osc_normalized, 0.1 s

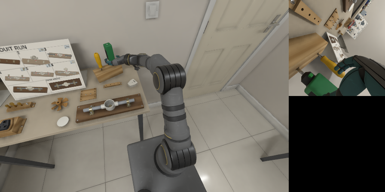R 661 170 157, 92 35 -18, -36 93 0, 58, tips 12 4 104, 20 75 105, 6 75 105. Base. Head -16 53. Camera 12 139 577, 58 -16 -80, -27 -96 0

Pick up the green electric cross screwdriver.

[0.042, 0.013, -0.010, 0.000, 0.000, 0.000, -0.43, 0.000, 0.000, 0.000, 0.000, 0.000, 0.000, 0.000, 0.000, 0.000, 0.000, 0.000, 0.000, 0.000, 0.000]
